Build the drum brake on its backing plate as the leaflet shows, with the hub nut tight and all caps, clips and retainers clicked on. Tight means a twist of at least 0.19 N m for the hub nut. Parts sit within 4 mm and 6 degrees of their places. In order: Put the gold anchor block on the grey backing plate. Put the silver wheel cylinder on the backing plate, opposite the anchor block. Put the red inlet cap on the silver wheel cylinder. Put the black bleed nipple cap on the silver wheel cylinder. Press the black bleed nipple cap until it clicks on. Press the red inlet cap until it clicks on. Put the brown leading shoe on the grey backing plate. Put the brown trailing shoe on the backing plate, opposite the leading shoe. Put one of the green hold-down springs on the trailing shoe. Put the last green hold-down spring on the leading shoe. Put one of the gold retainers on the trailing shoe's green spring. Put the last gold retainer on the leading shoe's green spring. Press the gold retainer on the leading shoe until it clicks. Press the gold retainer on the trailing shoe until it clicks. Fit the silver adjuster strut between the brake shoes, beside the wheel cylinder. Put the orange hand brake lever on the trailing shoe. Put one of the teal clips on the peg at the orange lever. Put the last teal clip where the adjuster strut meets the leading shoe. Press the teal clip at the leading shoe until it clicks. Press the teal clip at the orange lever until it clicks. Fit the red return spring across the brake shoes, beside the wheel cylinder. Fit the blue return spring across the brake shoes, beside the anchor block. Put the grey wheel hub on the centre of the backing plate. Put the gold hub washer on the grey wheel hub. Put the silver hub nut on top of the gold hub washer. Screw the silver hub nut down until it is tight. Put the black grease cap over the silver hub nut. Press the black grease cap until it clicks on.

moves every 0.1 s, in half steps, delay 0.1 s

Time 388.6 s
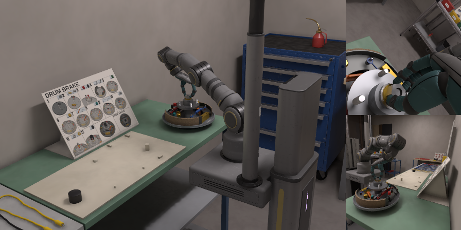C523 R513670724499600501590501456018t515523605i521553605m505555605e525626663

R498500497t499499500i499502500m500502500
Rt499498500i499502500m500503500
Rt498493499i500508499m500506500
Ri499509499
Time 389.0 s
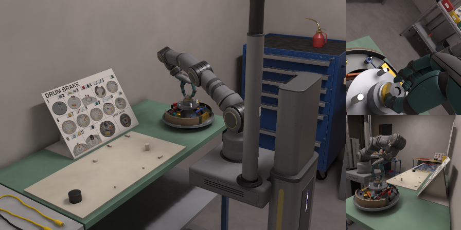C523 R513670723499600500590501456023t515521605i521556606m505557605e525626663

Rt498495500i498508499
Rt499499500i499502500m501502500
hold
hold
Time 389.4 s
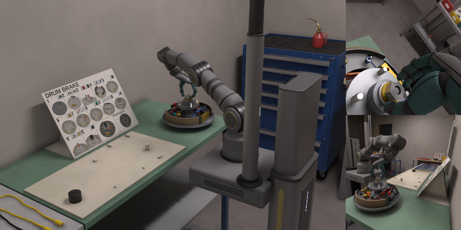C523 R513670723499600500590501456036t513515604i520565605m505563605e525626663

R500500500499478498500
R500500500500436500500
R500500500500394500500
R500498500500366500500
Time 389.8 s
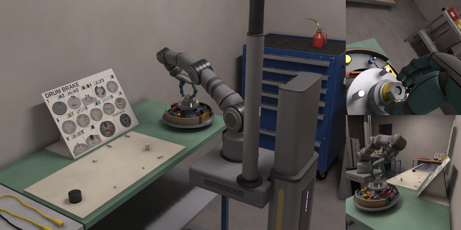C523 R513670723499600500595500470035t513516604i520563605m506563605e524623661

R502498499500352500500
R500498497502346499500
R499500496500344500500
R498500497500344500500
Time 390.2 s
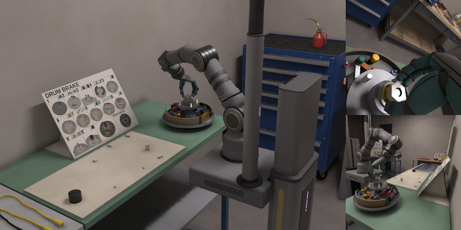C523 R513670724500600500591501542035t513516604i520563605m506563605e528605647

R498500497500344500500
R498500497501346502500
R498500497501354502500
R499498498502368503500
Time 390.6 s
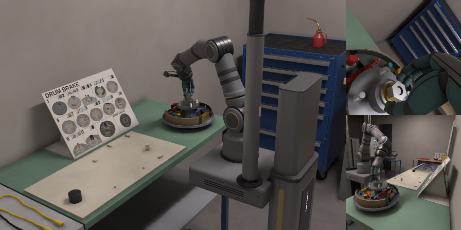C523 R513670723500600498533502594035t513516604i520563605m506563605e540594636

R501496502504382502500
R502496503504392502500
R504496505504398502500e553500520
R502494506502400503500
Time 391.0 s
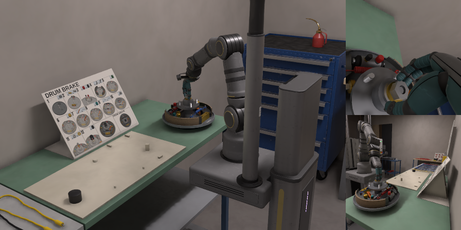C523 R513670722501600498471502596035t513516604i520563605m506563605e550591633

R500494507502392503500
R496494505501376504500
R496494505502360506500
R496492505500350507500
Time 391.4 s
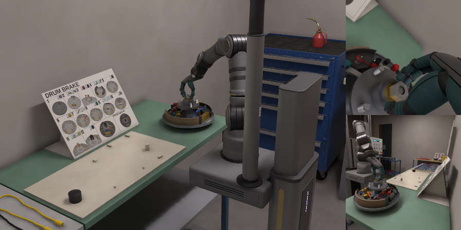C523 R513671722503600499425503566035t513516604i520563605m506563605e557593639

R498492504500346507500
R500494503499346506500
R501498502499348506500
R503500500498348504500
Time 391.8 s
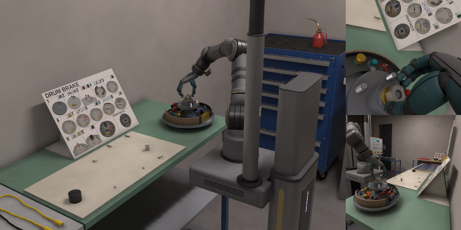C523 R512670723501600501400501493035t513516604i520563605m506563605e563601654

R504502502497348502500
R504502502498348501500
R504504499499372498500
R502504496499414498500
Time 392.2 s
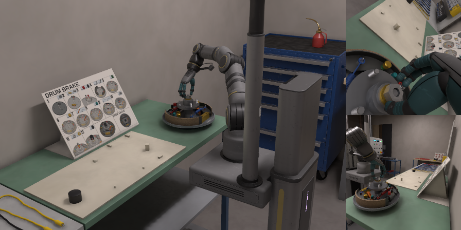C523 R512669724499600501435500424035t513516604i520563605m506563605e557619670

hold
hold
hold
hold
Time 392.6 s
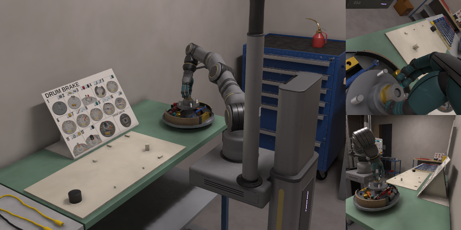C523 R513670723500600501458500409035t513516604i520563605m506563605e547631675

hold
Rt499504500i500496500m500496500
hold
Rt500504500i500496500m500496500
Rt500504500i500496500m500496500
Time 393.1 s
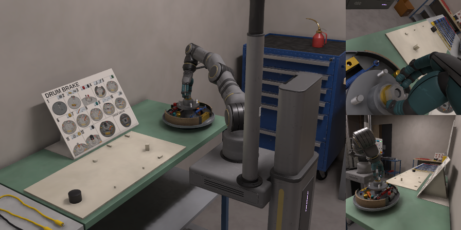C523 R513670723500600500458500409029t512519604i520560605m506560605e547632675

Rt500498500i500496500m500496500
Rt500498500i500496500m500496500
Ri500496500m500496500
Ri500496500m500496500
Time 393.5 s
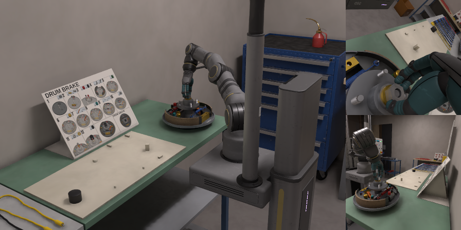C523 R513670723500600500458500409025t512518604i520556605m506555605e547632675

Ri500496500m500496500
Ri500496500m500500501
Ri500496500m500501500
Rt500502500i499500500m500499500
Rt501507499i499498499m500496498
Rt501508499
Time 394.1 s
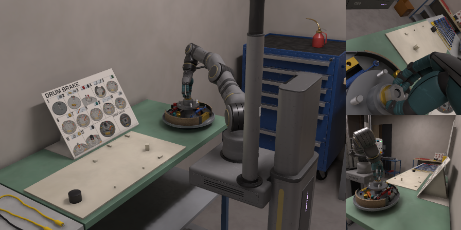C523 R513670723500600500458500409022t512518604i520552605m506553605e547632675

Rt501508499i499496499m500496499
Rt501509499m499495499
R501498502500522500500t501510498i499495498m499495498
R501498502500560500500m499494498
R501498502498602501500t501513497i499492498m500493497
R500498500498632501500i499491498m500493498
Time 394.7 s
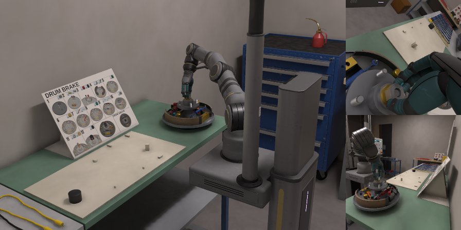C523 R513670723500600500451500413019t512521604i520552605m505552605e549629674

R500498500498648501500t501514496i499490497m500492497
R502498499497656500500t502516496m500492497
R502498499497660500500
R503498498499660498500
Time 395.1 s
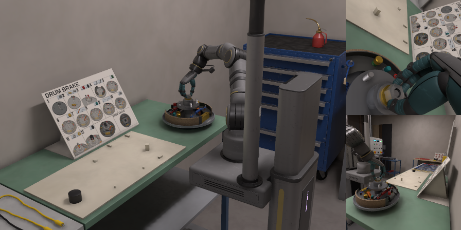C523 R512670723500600500407500464018t511520604i521551605m505551605e562610663

R503500498500660500500
R505500496500658500500
R505500496500652500500t506517496
R504500495500640500500
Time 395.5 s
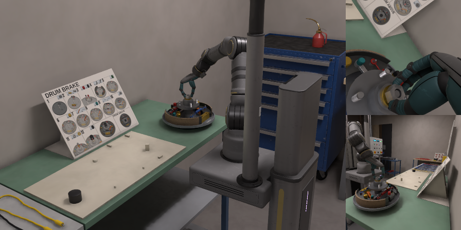C523 R512670724501600500410501543017t509521604i521550605m505552605e561596646

R501500494500626500500t507515496m499490496
R499500496501616502500e438488449
R498500494501614502500t506513496i497488496m499488495
R496500495503616500500
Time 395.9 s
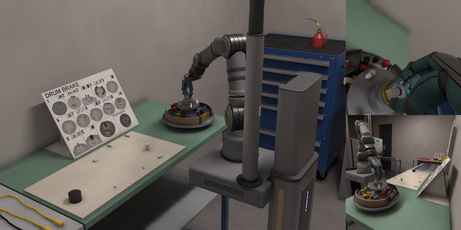C523 R513670724501600498458502591017t511523604i521553605m505553606e553591635

R496498495503626498500
R498498497503638498500
R496498498504648495500i497488496
R496498498504656495500
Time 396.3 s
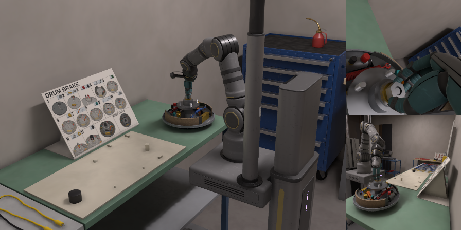C523 R513670723499600498519502598017t513523604i521554606m504552606e543592633

R496498498504658495500i497486496m501490496
R495498496502658496500
R493498498500630497500
R492498496500586497500
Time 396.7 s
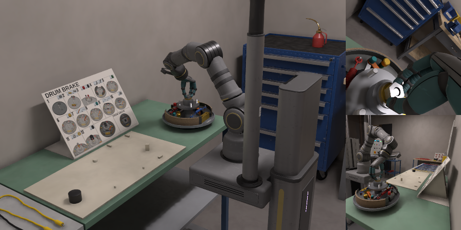C523 R514670723499600500584501554017t514521604i520552606m505551606e529601641

hold
R493498498500516500500t502515496i498489496m499492496
hold
hold
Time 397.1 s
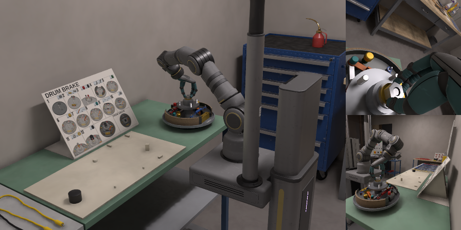C523 R514670723500600500598500520017t514522604i521552606m506551606e524609647

R494498499t501514497
Rt501506498i498494498m500496498
Rt500499500i499500500m501500500
Ri500501500m500501500
R496498501t500498500i500501500m500501500
Rt500497500i500501500m500502500
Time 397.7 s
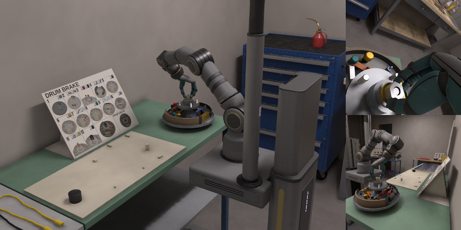C523 R513670723500600500598500520021t513521604i521555606m505553606e523609647

Rt500496500i500502499m500503499
Rt500493500i500509499m500511499
R498500501t500495500i499510498m500511498
Rt500498500i499507499m500508499
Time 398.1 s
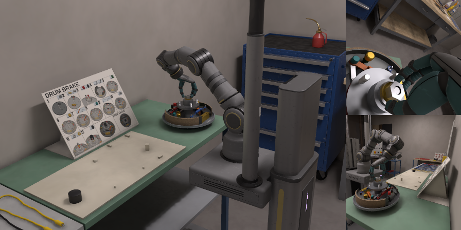C523 R513670723500600500598500520031t513516604i521560606m505560606e523609647

Ri499501500m500502500
Rm500499500
Rm500498500
R498500501500476500500i500499500
R500500503500440500500
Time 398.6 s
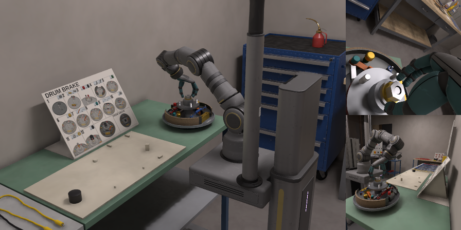C523 R513670723500600500598500520036t513515604i520563605m505564605e523609647

R500500500501404502500
R502498499501382502500
R500498497501374502500
R499500498500370500500
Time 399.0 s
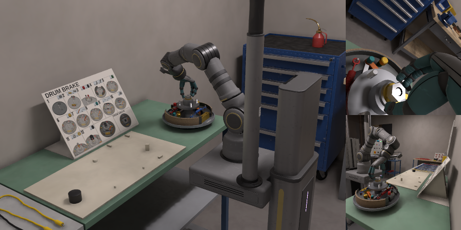C523 R513670724499600500579501561035t513515604i520563605m505563605e528602641

R499500498500368500500
R499500498501368502500
R500498500501392502500
R500496500503430500500
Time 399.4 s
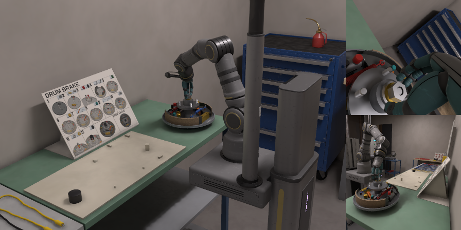C523 R513670723500600498523502597035t513515604i520563605m505563605e540594633

R500496503503464500500
hold
hold
hold
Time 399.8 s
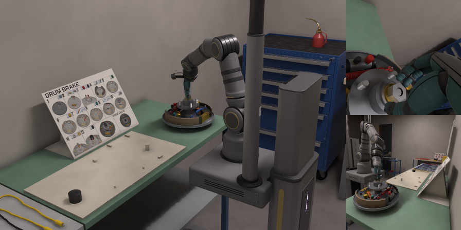C523 R513670723500600500500500600035t513515604i520563605m505563605e545592632

hold
R500500500
Rt500504500i500495500m500496500
hold
Rt500504500m500496500
Rt500503500i500495500m500496500
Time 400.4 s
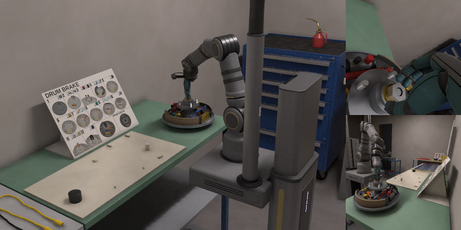C523 R513670723500600500500500600030t513517604i520560605m505561605e545592632

Rt500503500i500496500m500496500
Rt500503500i500495500m500496500
Rt500503500i500501500m500501500
Rt499503500m500501500
